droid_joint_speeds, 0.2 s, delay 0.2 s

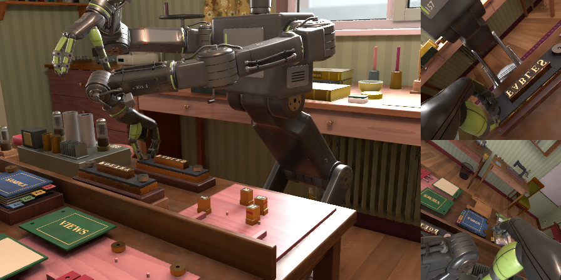R joints 92 28 -65 92 -120 98 -125, 562 -106 289, 0 0 -100, 100 0 0, 96, tips 15 -12 123, 21 106 124, 4 106 125, -13 107 122, -28 104 102. L joints 81 -9 -92 41 113 -107 -127, 443 -48 49, 0 0 -100, 100 -1 0, 16, tips 15 -31 124, 24 -64 125, 6 -60 124, -10 -42 56, -22 -41 51. Torso joints 379. Base. Camera 1054 902 375, -65 -72 -25, -74 67 -3

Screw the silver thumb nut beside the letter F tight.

[0.00, -0.01, 0.00, -0.01, 0.00, 0.00, 0.00, 0.00, 0.000, 0.000, 0.000, 0.000, 0.000, 0.000, 0.000, 0.000, 0.000, 0.000, 0.000, 0.000, 0.000, 0.000, 0.000, 0.00, -0.03, -0.01, -0.05, -0.03, -0.04, -0.08, 0.99, -0.006, 0.004, 0.001, 0.000, 0.000, 0.000, -0.003, -0.005, 0.002, 0.000, 0.000, 0.000, 0.000, 0.000, 0.000, 0.000, 0.000, 0.000, 0.00]
